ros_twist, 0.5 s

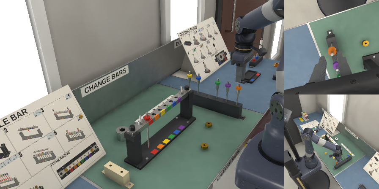R 313 -215 189, 0 0 -100, -1 100 0, 27. Base. Camera -71 863 712, 58 -67 -47, -77 -63 -6

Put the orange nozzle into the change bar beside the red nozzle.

twist: {linear: {x: 0.001, y: 0.002, z: -0.003}, angular: {x: 0.00, y: 0.00, z: 0.00}}
gripper: {position: 0.027}
cmd_vel: {linear: {x: 0.000, y: 0.000}, angular: {z: 0.000}}
